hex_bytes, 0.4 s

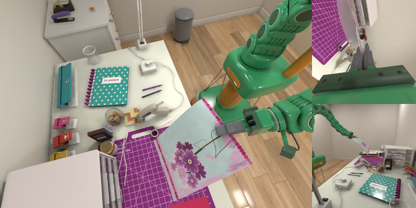R 175 445 124, -92 38 -11, -37 -93 -5, 7. Camera 786, -4 89 45, 100 5 0

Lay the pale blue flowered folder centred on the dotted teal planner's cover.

445A669A77E177C82FFF3
